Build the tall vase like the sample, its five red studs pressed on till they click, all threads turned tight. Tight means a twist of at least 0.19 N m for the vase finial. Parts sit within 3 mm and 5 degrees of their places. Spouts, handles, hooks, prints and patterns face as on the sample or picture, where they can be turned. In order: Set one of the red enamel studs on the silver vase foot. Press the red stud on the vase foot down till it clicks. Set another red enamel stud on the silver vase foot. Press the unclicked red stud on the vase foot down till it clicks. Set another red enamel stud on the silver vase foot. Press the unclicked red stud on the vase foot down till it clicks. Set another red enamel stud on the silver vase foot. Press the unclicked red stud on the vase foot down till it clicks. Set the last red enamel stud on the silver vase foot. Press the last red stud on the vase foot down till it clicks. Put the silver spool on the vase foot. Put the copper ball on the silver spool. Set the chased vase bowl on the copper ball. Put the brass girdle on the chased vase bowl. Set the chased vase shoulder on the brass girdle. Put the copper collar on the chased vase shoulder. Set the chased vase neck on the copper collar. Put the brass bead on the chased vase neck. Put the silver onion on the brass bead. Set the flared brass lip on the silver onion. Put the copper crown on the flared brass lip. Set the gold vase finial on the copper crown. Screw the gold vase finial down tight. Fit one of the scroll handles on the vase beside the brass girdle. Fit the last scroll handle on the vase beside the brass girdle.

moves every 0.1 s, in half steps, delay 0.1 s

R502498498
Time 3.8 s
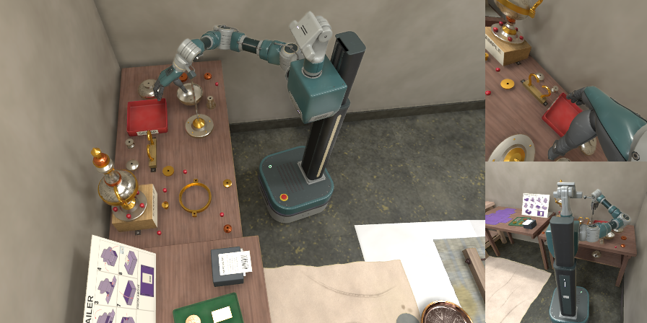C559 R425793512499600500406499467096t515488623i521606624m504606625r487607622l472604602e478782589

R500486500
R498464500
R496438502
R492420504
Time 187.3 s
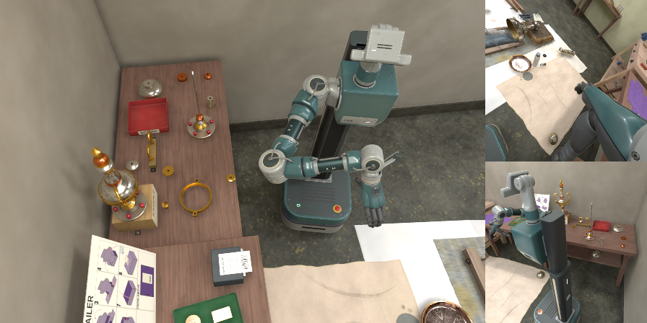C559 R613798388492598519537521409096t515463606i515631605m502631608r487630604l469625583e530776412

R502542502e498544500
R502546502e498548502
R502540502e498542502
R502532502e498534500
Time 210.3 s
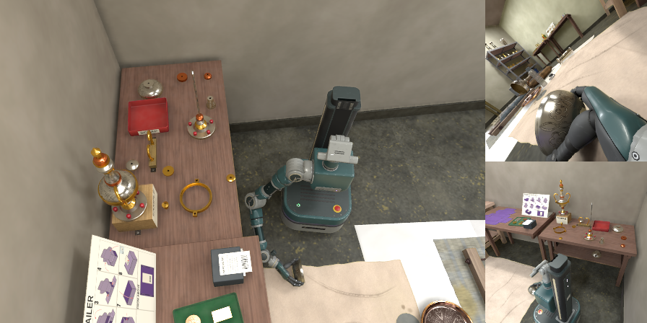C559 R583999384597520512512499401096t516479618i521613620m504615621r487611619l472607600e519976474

R502510500
R500508500t499511503i499487504m500496501
R500506500t500503501i500496501m500499500
Rt500499500i500501500m500501500r500501500
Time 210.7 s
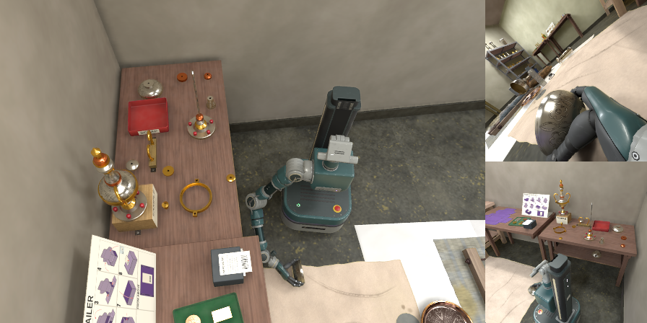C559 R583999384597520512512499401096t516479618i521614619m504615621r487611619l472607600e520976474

Rt500498499i500501500m500501499r500502499l500502499
Rt500498498i500501499m500501498r500503498l500503498
Rt501498499i500501499m500502498r500503498l500503498
Rt501494495i501505496m500506496r500507495l500506495
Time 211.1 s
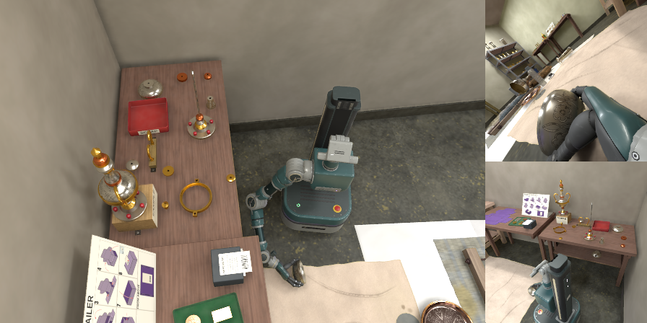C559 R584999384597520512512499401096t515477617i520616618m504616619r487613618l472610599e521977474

Rt501490492i501511491m500511492r500510492l499512489
Rt497489490i501512490m500512490r500514489
Rt499493493r500511491
Rt500496496r500508494l499505494
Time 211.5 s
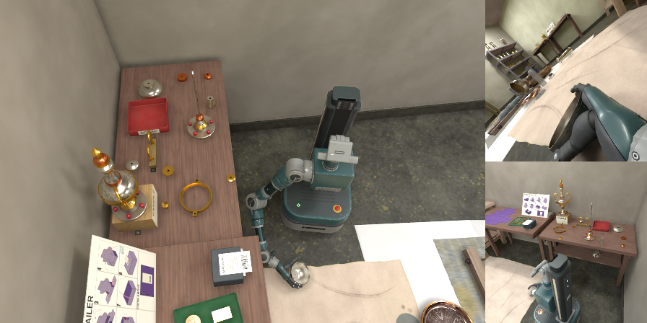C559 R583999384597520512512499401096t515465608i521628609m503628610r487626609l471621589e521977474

Rl499504495
hold
hold
Rt500501500
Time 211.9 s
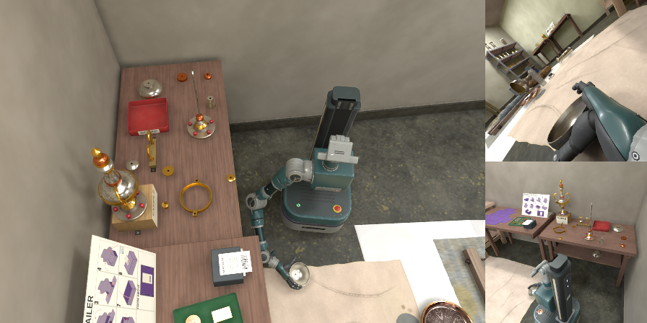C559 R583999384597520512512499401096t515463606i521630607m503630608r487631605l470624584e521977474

hold
hold
hold
R498498500
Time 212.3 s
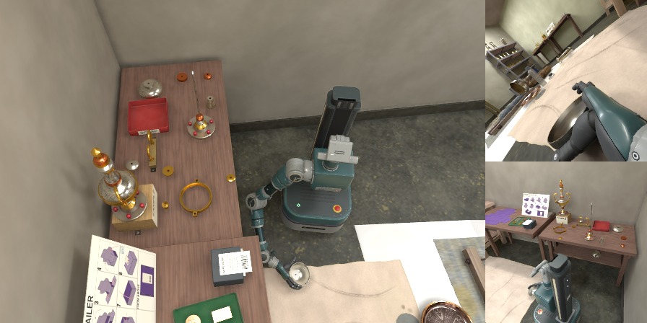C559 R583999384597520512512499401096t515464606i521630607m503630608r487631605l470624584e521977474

R492498500
R484500499
R480500497e504504502
R480500497e506506504
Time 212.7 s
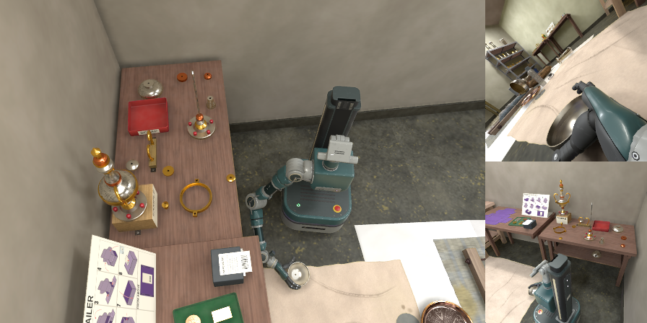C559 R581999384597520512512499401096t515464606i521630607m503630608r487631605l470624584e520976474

R482500499502500500500e502502502
R482500497
R480500497
R480500497
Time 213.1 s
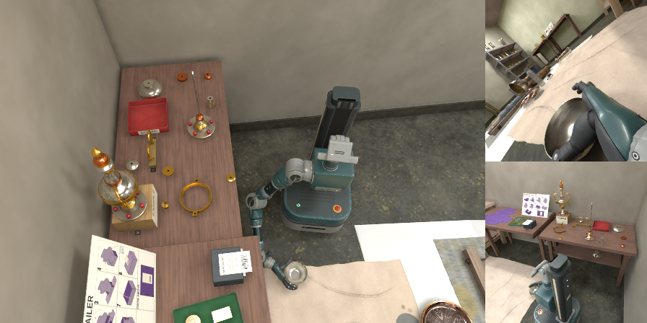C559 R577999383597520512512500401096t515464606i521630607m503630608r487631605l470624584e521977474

R480500497
R482498499
R480500499
R480500497
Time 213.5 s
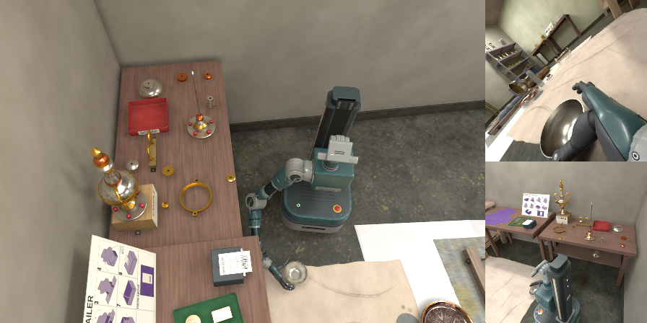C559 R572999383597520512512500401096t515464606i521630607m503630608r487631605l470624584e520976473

R482500497
R482498497
R480498497
R480498499
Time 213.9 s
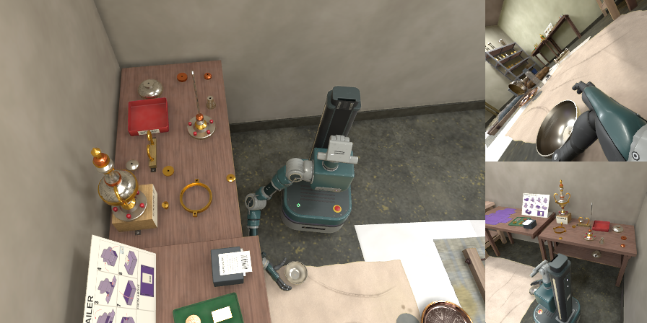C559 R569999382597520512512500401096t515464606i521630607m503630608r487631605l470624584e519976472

R480500499
R482500497
R482500497
R480500499
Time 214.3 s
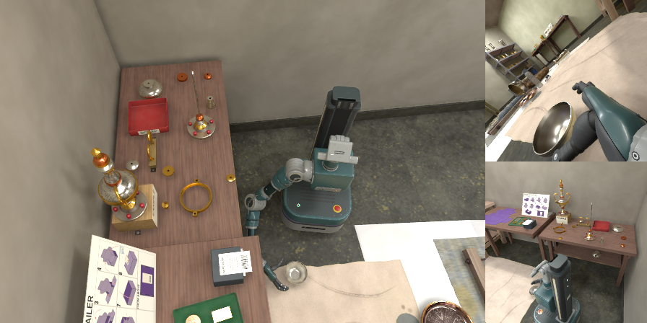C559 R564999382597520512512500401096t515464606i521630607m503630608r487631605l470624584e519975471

R480500499
R480500497
R480496497
R480494497
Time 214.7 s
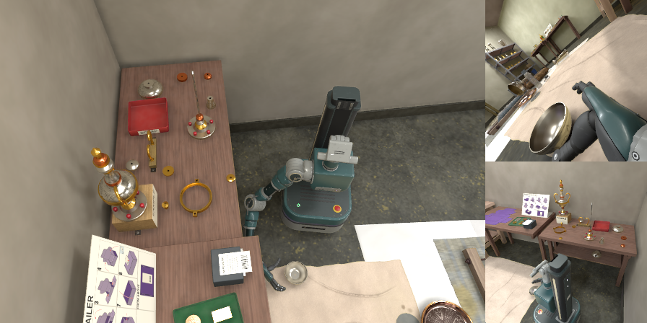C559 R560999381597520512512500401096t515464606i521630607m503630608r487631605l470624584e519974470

R476490497
R472486498
R470484496
R474484496e488486493
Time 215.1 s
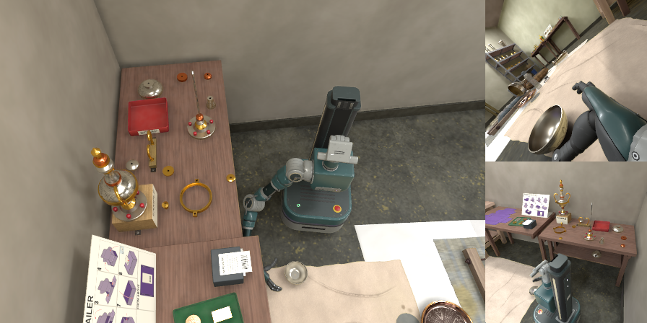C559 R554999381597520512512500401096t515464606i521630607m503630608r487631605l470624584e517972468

R484490499
R494496500
hold
hold
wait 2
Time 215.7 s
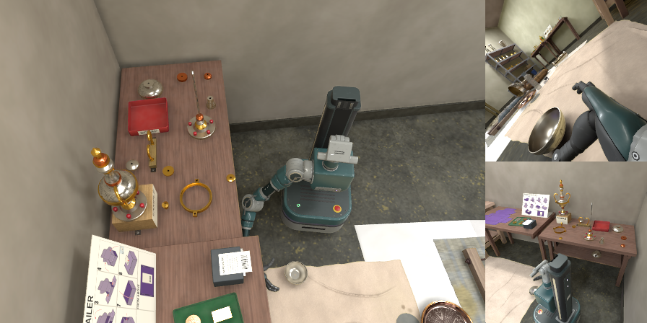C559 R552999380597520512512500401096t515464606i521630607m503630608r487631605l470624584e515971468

hold
Rt500500501i500499501
Rt500505506i500494507m501496504r500499501
Rt502511510i500486512m501490509r500493506l500497503
Rt502518514i500479515m500481515r500489510l500493507
Rt501519512i500484510m500480514r500480515l501486514
Rt501514507i500488506r500484511l502486512
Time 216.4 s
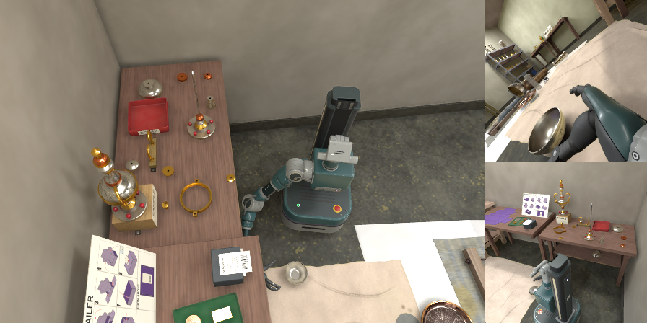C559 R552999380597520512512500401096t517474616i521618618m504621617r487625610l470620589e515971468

Rt498507502r500488507l501490508
Rt498502501r500494502l501495504
Rm500499500r500497501
R504496496500498506500t499511502i500495502m500494500r500493500l500495503
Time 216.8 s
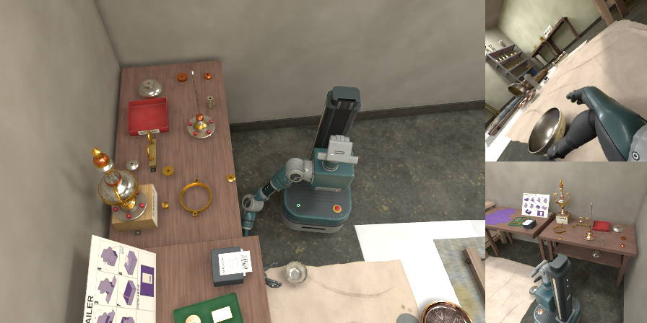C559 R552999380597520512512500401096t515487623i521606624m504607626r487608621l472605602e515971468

R513494485501496516500t500513502i500489502m500488500r500488500l500492504
R522490475501492524500t500513501i500489501m500489500r500488500l500490505
R528488468504490530500t500511500i500489500m500489500r500487500l501491504
R530486464508490534500t500510500i500491499m500488500r500487500l501492503
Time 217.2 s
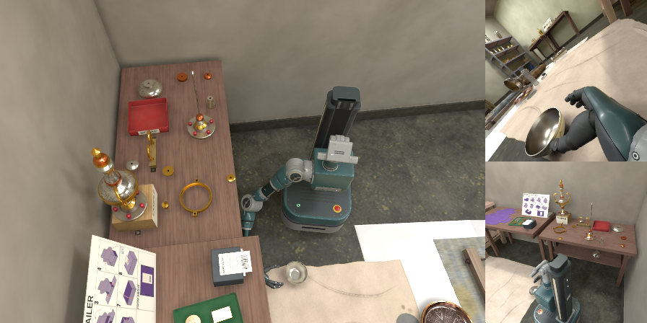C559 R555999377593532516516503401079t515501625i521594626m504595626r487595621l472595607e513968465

R532486464510492533500t500511500i500490500m500488500r500488500l500490502
R532488464512492533500t500511500i500489500m500488500r500488500l500489501
R532488466514492533500t500510500i500488500m500488500r500489500l500489500
R530488466516494533500t500499500i500497500m500499500r500496500l500496499
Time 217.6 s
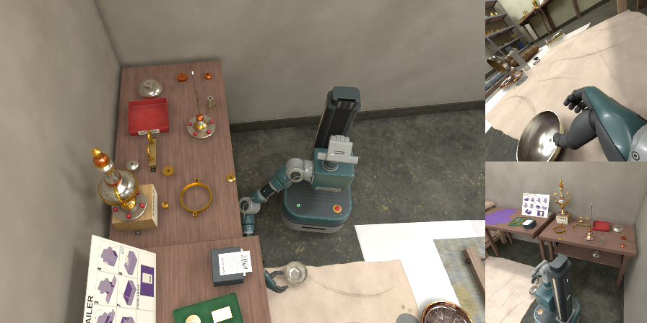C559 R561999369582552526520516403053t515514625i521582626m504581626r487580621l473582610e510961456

R530488466516496531500t501510498i500495499m500496499r500497500l500496500e500462442
R528490468516496527500t500500499i500497500m500497500r500498500l500499500e506466442
R522492473515496523500t500504500i500495500m500495500l500497500
R515494483511498515500t500509499i500494500m500497500
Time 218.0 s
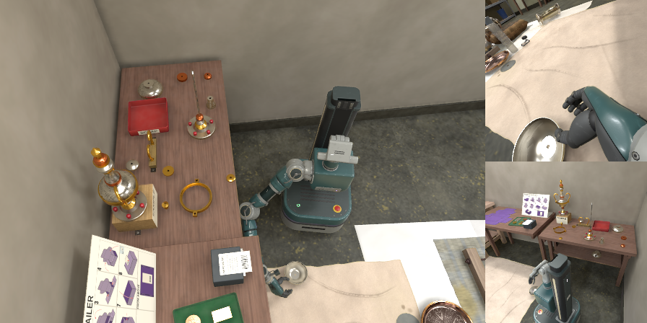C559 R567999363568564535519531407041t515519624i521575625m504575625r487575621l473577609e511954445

R507496492504500508500t502527494i499486497m500494498l500499500
Rt500501500i500499500m500499500
Rt499491502i500504501
hold
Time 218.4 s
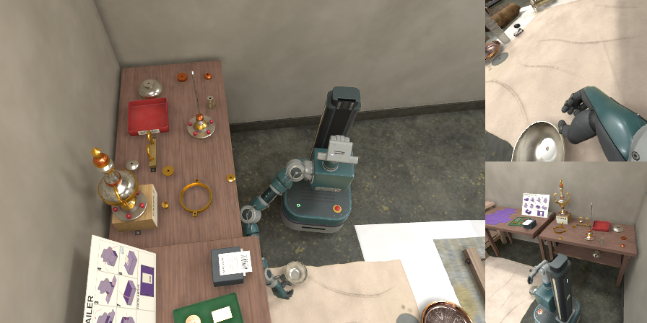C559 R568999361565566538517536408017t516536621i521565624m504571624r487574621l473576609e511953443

hold
Rt500498500i500501500m500501500
hold
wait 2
R517512509
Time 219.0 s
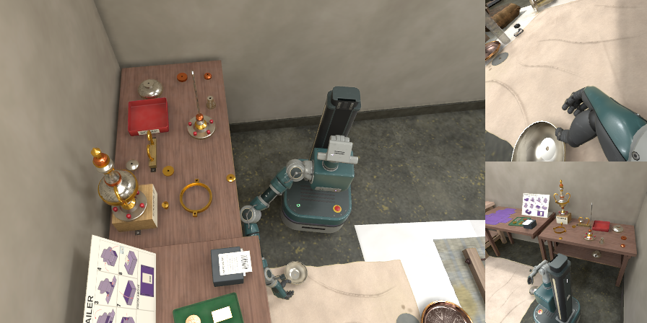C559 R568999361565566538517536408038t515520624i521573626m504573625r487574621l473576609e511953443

R531528518
R542540524
R544540523
R537532520
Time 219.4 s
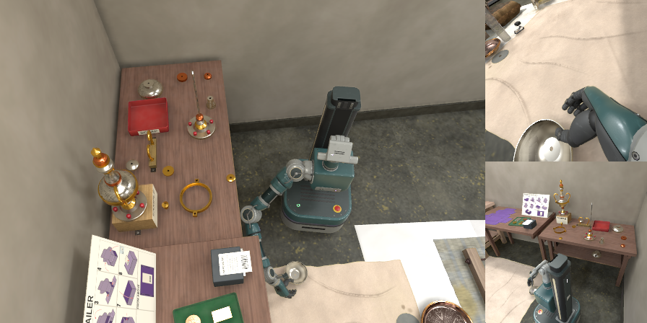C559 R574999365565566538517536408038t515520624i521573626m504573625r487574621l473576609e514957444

R525522515
R519518511
R517516509
R512510507
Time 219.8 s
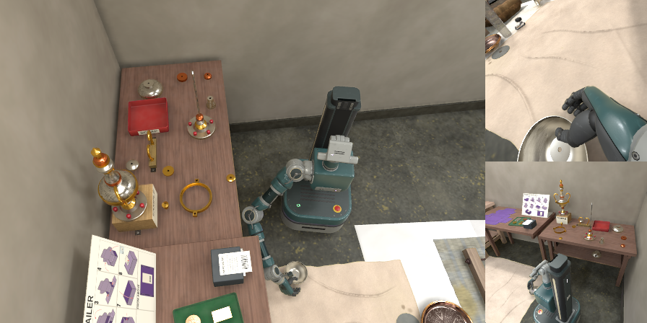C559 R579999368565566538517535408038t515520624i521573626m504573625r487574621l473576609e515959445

hold
hold
Rt500503500i500496500m500497500r500498500l500498500
Rt500506500i500494500m500495500r500495500l500495500
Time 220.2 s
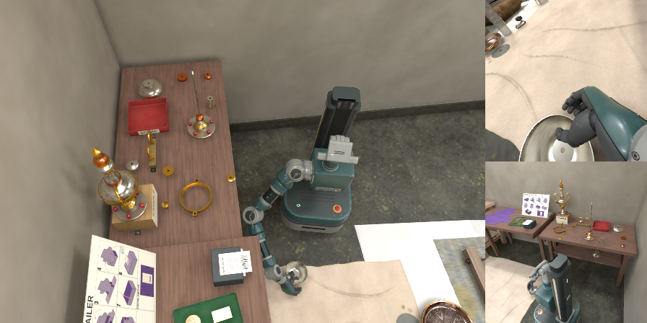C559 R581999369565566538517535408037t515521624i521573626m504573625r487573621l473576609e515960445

Ri500494500m500495500
Rt500505500i500494500m500495500r500495500l500495500
Rt500504500i500494500m500495500r500495500l500495500
Rt500504500i500494500m500495500r500495500l500495500
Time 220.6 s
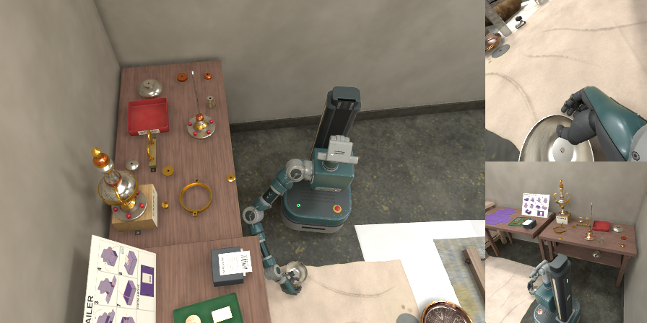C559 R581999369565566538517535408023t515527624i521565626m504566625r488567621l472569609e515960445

Rt500505500i500493500m500495500r500495500l500495500
Rt500504500i500493500m500495500r500495500l500495500
Rt500505500i500493500m500495500r500495500l500495500
Rt500505500i500493500m500495500r500495500l500495500
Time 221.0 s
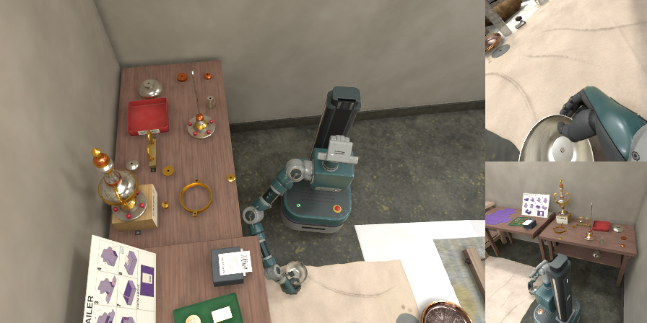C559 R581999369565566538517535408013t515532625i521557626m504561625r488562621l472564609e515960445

Rt500505500i500494499m500495500r500495500l500495500
Rt500505500m500495500r500495500l500495500
Rt500505500i500497499m500495500r500495500l500494500
Rt500501500i500499500r500495500l500494500
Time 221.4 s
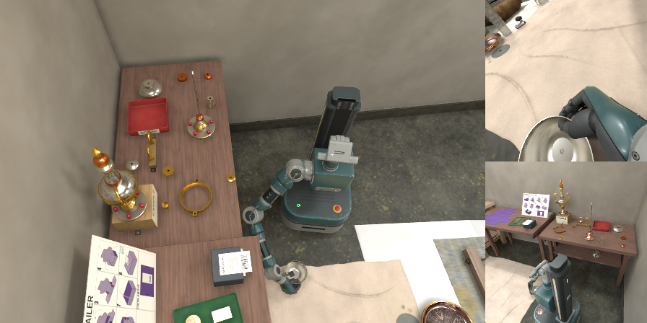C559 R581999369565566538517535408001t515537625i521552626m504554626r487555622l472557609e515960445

Rt502516494i499490496m500497498r500493500l500493500
Rt504532484i498481491m500493495
Rt506542474i497475486m501490493
Rt506539475i497475486r501493497
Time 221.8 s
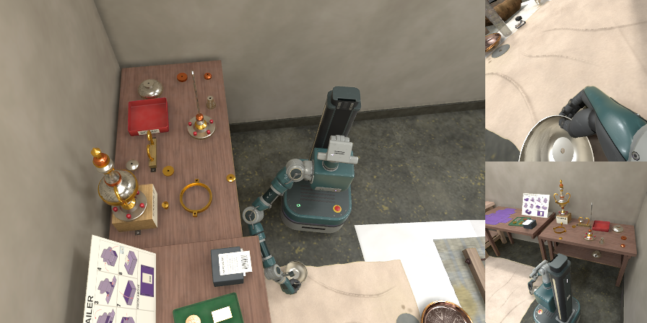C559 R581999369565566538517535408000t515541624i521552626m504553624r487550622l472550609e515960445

Rt507539476i497473486m501488494l501499500
Rr502492496
Ri497473485
R500494500m500489494
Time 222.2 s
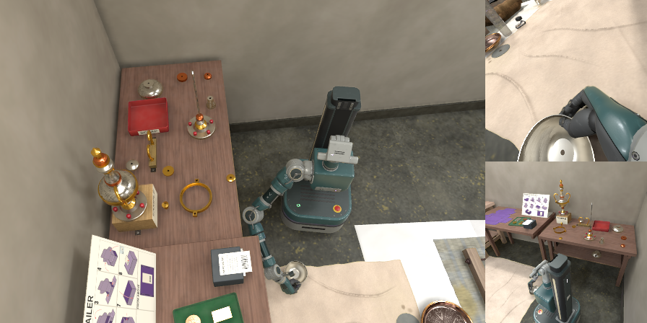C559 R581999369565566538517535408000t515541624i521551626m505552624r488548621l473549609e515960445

R500474500i497473485r501495498
R500452500
R502438500500498500500
R504430500e478468495
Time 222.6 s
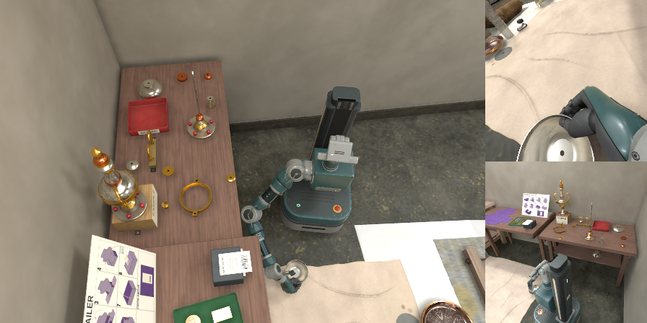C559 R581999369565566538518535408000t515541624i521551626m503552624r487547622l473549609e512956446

R512422499500494500500e481466489
R520416501500490500500e487468485
R530410502502486500500m502491495r501495497e495472478
R536406500502484500500e500470472
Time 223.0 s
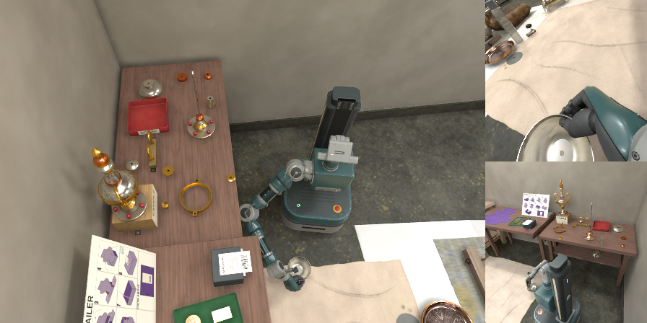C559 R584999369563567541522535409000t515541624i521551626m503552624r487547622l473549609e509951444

R538404500500482500500e504470468
R540404502500482500500e508470465
R540406502500482500500
R540404502500482500500
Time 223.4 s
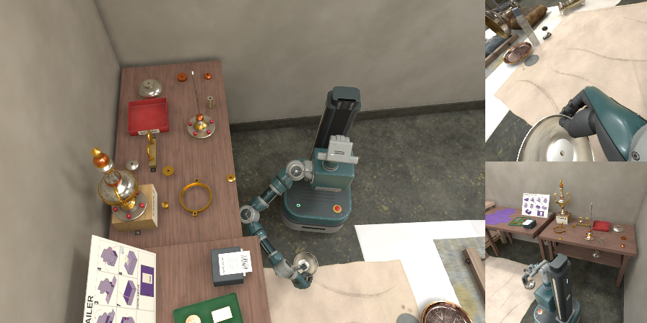C559 R593982370556567549535535413000t515541624i521551626m505552624r487547621l473549609e510943436

R538404502500480500500
R538404502500482502500
R540406502500482502500
R540404502500482500500
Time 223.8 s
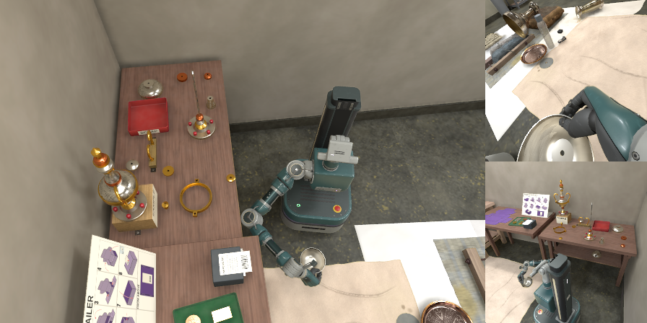C559 R600962370548568556546535418000t515541624i521551626m505552624r487547621l473549609e514936427

R538406502500482500500e529458456
R538406504500482500500e532456458
R540406504500482500500e537456458
R538410502500484500500t506539476i497472484e540454460
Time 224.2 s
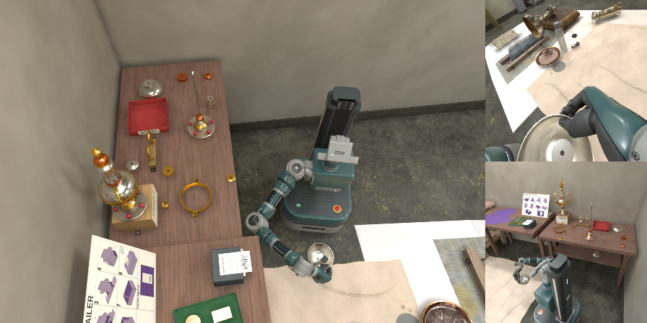C559 R608942371540568562556535425000t515541624i521551626m505552624r487547621l473549609e521927418

R532426502500486500500
R522446503500490500500
R512472501
R504488500500498500500
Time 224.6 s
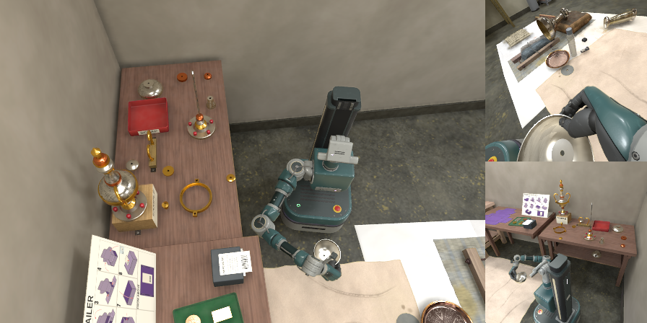C559 R613931372535568564562535429000t515541624i521551626m505552624r487547621l473549609e527921413

R502498500
hold
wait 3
R500496500
R500492500e500492500
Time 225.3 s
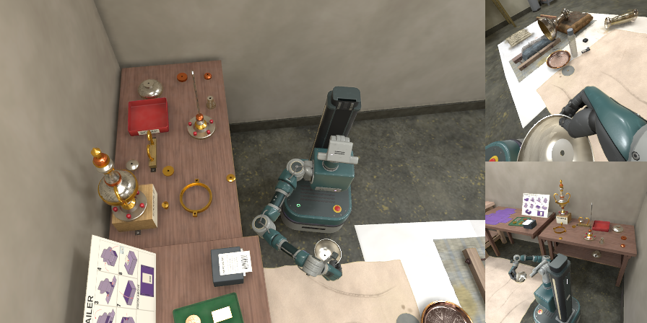C559 R613931371535568564562535430000t515541624i521551626m505552624r487547621l473549609e527921413

R500486502500500502500e500486500
R500480502e500480500
R502474500e502474500
R502466500m500492496e502468500
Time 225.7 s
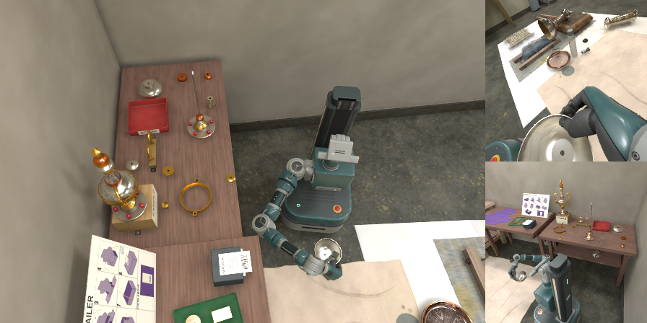C559 R613927371535568564562535430000t515541624i521551626m505552624r487547621l473549609e527916413

R502460502e500462500
R500456502e500460500
R500450500e500454500
R502444500e504450498
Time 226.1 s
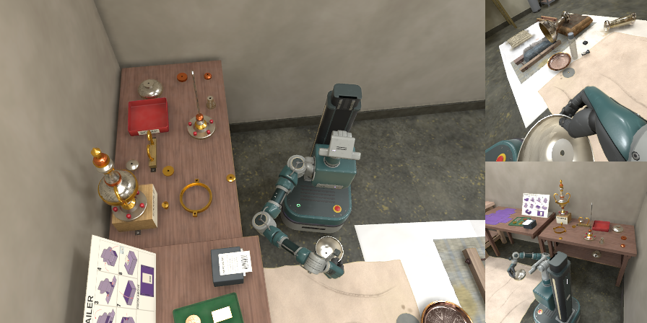C559 R613918371535568564562535430000t515541624i521551626m505552625r487547621l473549609e527907413

R502448500e502452498
R500458502e500462500
R500462502e500466500
R502466502e502468500
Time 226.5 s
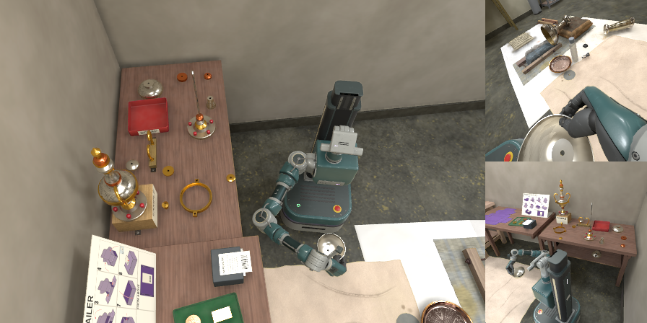C559 R613909371535568564562535430000t515541624i521551626m505552625r487547621l473549609e527900413

R502464500e502464500
R500458500e500460500
R500460502e500462500
R502462502i497471484r502494497e500462500
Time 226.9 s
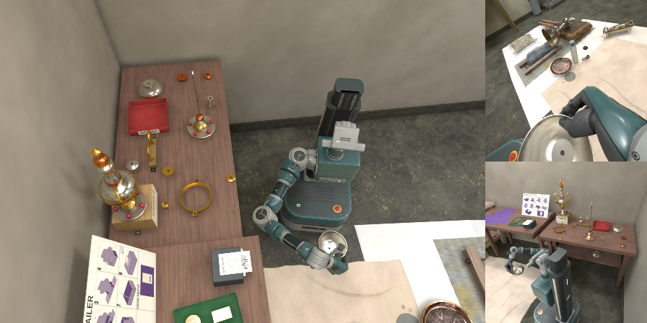C559 R613901371535568564562535430000t515541624i521551626m505552625r487547621l473549609e527892413

R502464502e500464500
R500466500e500468500
R500468500e500470500
R502470500e502472500
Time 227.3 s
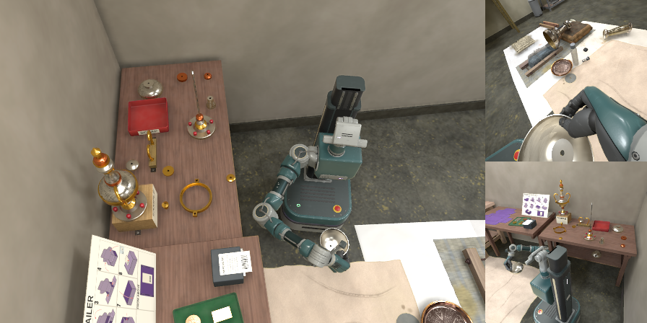C559 R613893371535568564562535430000t515541624i521551626m505552625r488548621l473549609e527883413

R502466502e502468500
R502462502e500462500
R500462502e500464500
R500462500e502466500
